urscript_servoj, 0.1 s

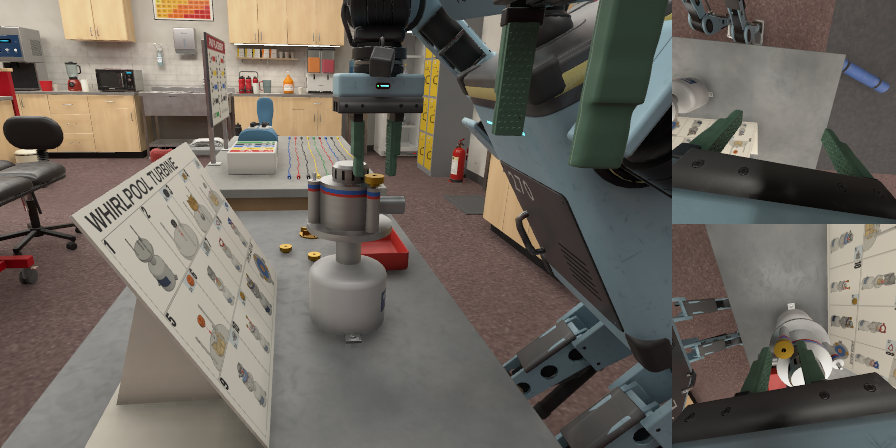R joints 163 -4 -106 93 133 -73 162, 376 96 259, 0 0 -100, 98 22 0, 35. L joints 60 121 1 122 130 -100 28, 294 418 349, 0 0 -100, 0 100 0, 110. Torso joints 348. Base. Camera 408 682 375, 3 -95 -32, -100 -4 1
servoj([2.8497, -0.0657, -1.8485, 1.6253, 2.3269, -1.2812, 2.8206]) # right
rq_move(174) # right
servoj([1.0389, 2.1069, 0.0185, 2.1277, 2.2776, -1.7475, 0.4900]) # left
rq_move(0) # left
set_torso([0.348])
set_base([0.000, 0.000, 0.0000])

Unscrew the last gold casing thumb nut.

servoj([2.8177, -0.0611, -1.8292, 1.6372, 2.2861, -1.2877, 2.8585]) # right
servoj([1.0418, 2.1074, 0.0189, 2.1268, 2.2793, -1.7497, 0.4895]) # left
set_torso([0.346])
